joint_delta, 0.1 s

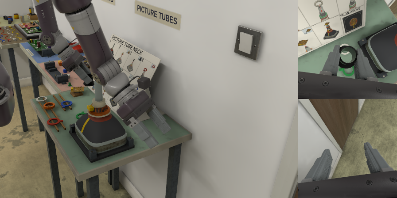R joints 4 6 76 78 78 -40 152, 445 -359 229, 35 -66 -67, -88 -47 0, 69. L joints 17 40 33 100 117 36 10, 490 200 172, 50 -39 -77, -62 -79 0, 32. Torso joints 810. Base. Camera 33 -895 690, 51 73 -46, 83 -56 3

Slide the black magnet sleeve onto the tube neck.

R500499500500499501500500 L445426503561517496523468 B500500500
